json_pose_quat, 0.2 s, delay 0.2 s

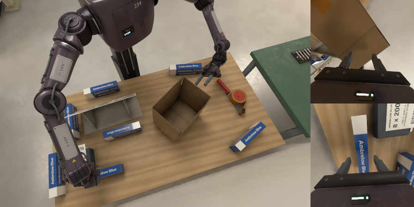R 481 -579 135, 0 0 -100, -91 41 1, 70. L 468 204 244, 23 -97 -10, 70 9 71, 60. Base. Camera 673 -290 1069, -31 22 -92, 63 78 -3
{"right": {"position": [0.481, -0.579, 0.135], "rotation": [0.001, 0.544, -0.839, -0.002], "gripper": 0.070}, "left": {"position": [0.468, 0.204, 0.244], "rotation": [0.645, 0.648, 0.362, -0.180], "gripper": 0.060}, "base": [0.000, 0.000, 0.000]}

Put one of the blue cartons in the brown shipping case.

{"right": {"position": [0.482, -0.578, 0.087], "rotation": [0.002, 0.547, -0.837, 0.001]}, "left": {"position": [0.468, 0.204, 0.245], "rotation": [0.646, 0.648, 0.361, -0.180]}}
